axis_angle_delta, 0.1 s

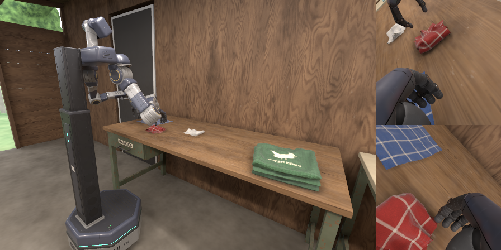R 428 -146 878, 0 0 -100, 97 26 0, 58, tips 15 10 124, 21 83 125, 4 83 125, -12 84 122, -28 86 109. L 459 195 874, 0 0 -100, 0 100 0, 51, tips 15 -14 124, 21 -80 125, 4 -80 125, -12 -81 121, -28 -83 109. Base. Camera -526 -1191 1243, 76 59 -26, 62 -78 2

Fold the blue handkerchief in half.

right position: 1.2 2.4 0.4; rotation: 0.00 0.01 1.00 8.0; gripper: 5.3; thumb: 0.0 0.5 0.0; index: 0.0 -0.3 0.0; middle: 0.0 -0.1 0.0; ring: 0.0 -0.2 0.0; little: 0.0 -0.1 0.0
left position: 1.2 0.6 0.0; rotation: -0.82 0.57 -0.07 0.1; gripper: 4.6; thumb: 0.0 -0.5 0.0; index: 0.0 0.3 0.0; middle: 0.0 0.1 0.0; ring: 0.0 0.2 0.0; little: 0.0 0.2 0.0
base: 0.0 0.0 0.0
